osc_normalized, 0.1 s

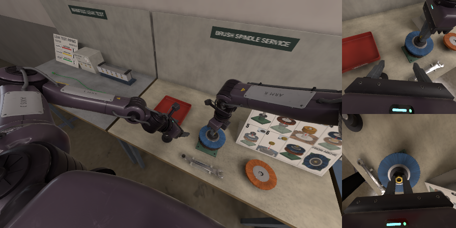R 542 -3 142, 0 0 -100, 92 -39 0, 18. L 465 150 180, 58 -33 -74, -50 -87 0, 80. Base. Camera 127 37 706, 57 29 -77, 45 -89 0

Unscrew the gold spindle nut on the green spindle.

[0.000, 0.000, 0.000, 0.003, -0.003, 0.327, 0.80, 0.000, 0.000, 0.000, 0.000, 0.000, 0.000, -0.45, 0.000, 0.000, 0.000]
